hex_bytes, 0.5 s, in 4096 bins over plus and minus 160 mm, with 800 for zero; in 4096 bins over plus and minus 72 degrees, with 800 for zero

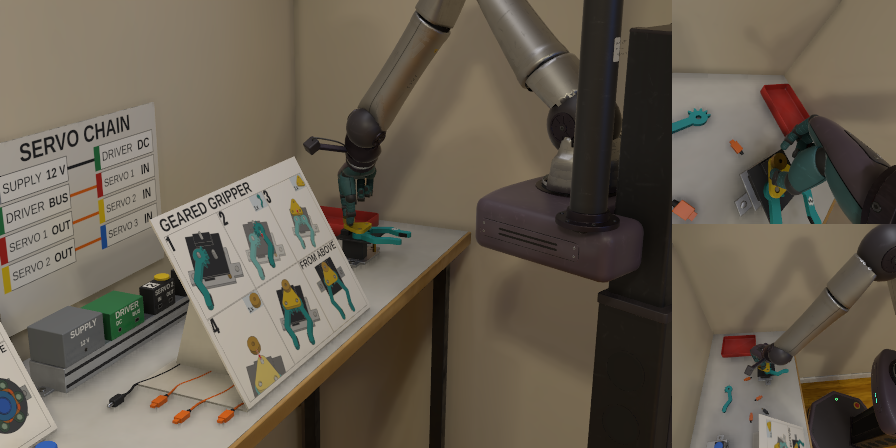R 22 564 1862, -1 100 0, -14 0 99, 19, tips 15 23 124, 15 71 125, 7 43 74, -10 40 66, -21 39 60. Base. Camera 650, 0 30 95, 100 1 0

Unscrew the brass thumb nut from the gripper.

7F37F88037FC7F2E32CEC7FE8107FF800800800800800800800800800800800800800800800
